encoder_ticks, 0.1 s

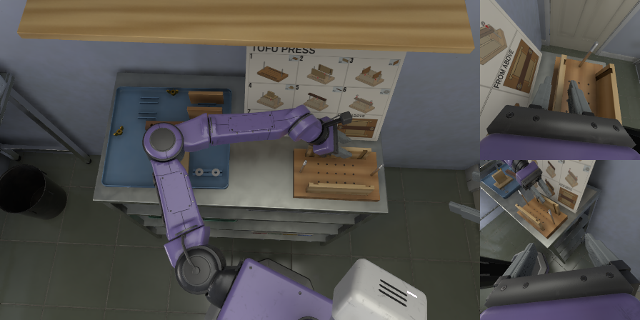R joints 137 74 55 105 121 74 -73, 507 -238 208, 22 73 -64, 96 -29 0, 94. L joints 100 51 78 108 96 45 -29, 545 54 90, 29 -67 -68, -92 -40 0, 34. Torso joints 668. Base. Camera 64 145 1048, 31 16 -94, 44 -90 -1
3603,2892,2670,3240,3424,2889,1216,94,3191,2626,2934,3274,3138,2556,1719,34,668,0,0,2048

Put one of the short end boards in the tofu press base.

3603,2891,2670,3241,3424,2888,1218,94,3235,2685,2958,3293,3177,2632,1662,34,668,0,0,2048
